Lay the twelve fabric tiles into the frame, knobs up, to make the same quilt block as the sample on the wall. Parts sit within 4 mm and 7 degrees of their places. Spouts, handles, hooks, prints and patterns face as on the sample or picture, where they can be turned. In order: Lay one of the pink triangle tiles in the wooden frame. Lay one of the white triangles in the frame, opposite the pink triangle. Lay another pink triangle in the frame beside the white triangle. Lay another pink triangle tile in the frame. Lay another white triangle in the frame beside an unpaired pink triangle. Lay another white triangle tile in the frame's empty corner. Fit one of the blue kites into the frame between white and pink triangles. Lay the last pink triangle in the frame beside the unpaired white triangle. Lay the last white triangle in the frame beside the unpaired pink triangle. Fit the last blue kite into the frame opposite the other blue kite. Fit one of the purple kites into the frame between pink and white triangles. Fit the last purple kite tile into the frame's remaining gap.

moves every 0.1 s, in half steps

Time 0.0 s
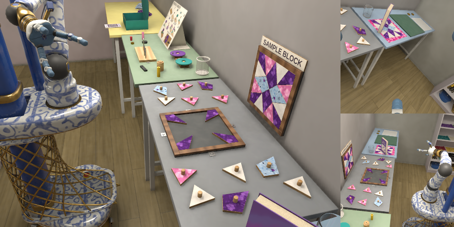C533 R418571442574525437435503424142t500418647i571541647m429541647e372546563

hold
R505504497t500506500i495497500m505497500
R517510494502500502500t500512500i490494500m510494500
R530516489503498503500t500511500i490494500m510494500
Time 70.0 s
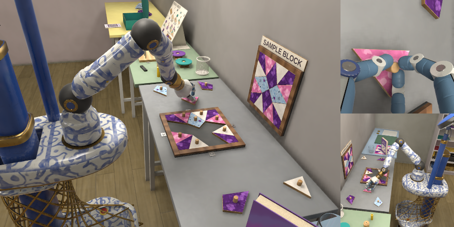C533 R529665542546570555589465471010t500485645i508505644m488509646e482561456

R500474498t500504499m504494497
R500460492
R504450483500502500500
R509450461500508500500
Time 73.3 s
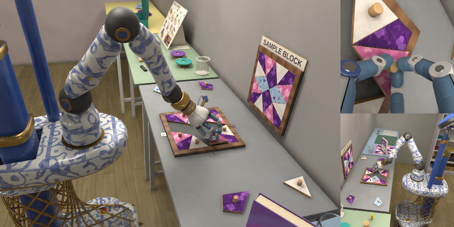C533 R549661459573568493526463411010t500485646i507504643m487507647e467550436

R500510500
R502510500
R502508500
R502506500
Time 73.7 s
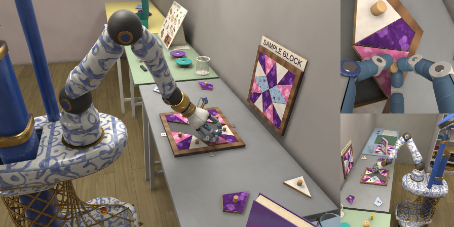C533 R549663459573568494526463411010t500485646i507504643m487507647e469551436

R504506499
R503504497
hold
R502500500
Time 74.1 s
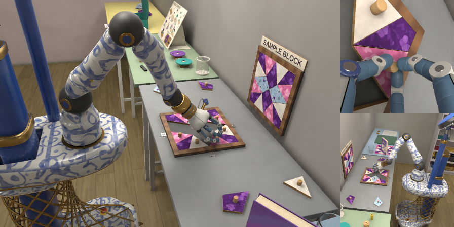C533 R550664459573567494526463411010t500485646i507504643m487507647e470552435

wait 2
Rt500504498m503495498
Rt500501499m501498499
Rt500499500i501500500m499500500
Rt500499500i501501500m499501500
R500490500t500498500i502501500m498501500
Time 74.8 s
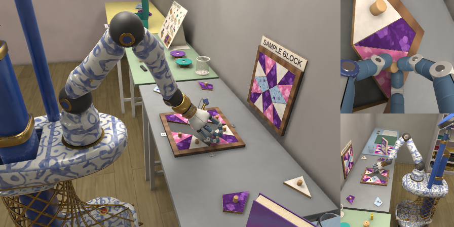C533 R550664459573568494526463411012t500483646i508505643m485509647e470552435

R502476500t500497500i503502500m498501500
R506462492t500496500i504502501m497502500
R515456484i506504502m497502500
R531460466500502500500i507504503
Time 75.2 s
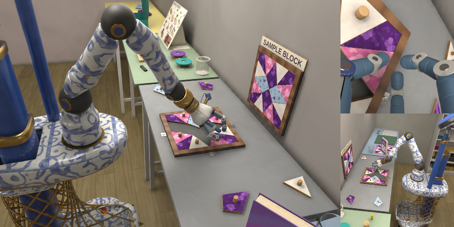C533 R553655457574567493526463411021t500479646i513508644m482510647e465548437

R548468450500504500500t500499500
R559482437500504502500i504502502
R566492431500506502500
R570496428500508500500
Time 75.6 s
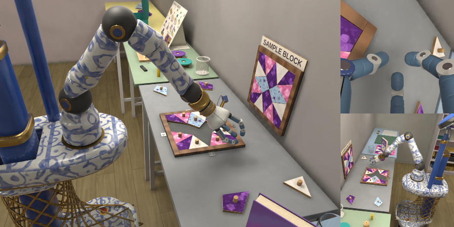C533 R566652442572568491523463410026t500479646i517510647m482511647e466549436

R568498429500508500500i501501500
R568500431500506500500
R568500429500506500500
R568500429500508502500
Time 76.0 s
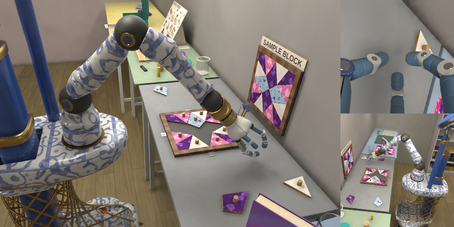C533 R581652426571569487518464408027t500479646i518511646m482511647e474555436

R566500431500508502500
R566498440500506500500
R561498445500506498500
R553504453
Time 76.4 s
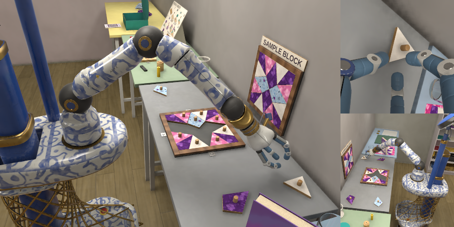C533 R595652413570570485515465408027t500479646i518511646m482511647e485565448

R544510461498504500500
R536518469
R529522483
R520520489
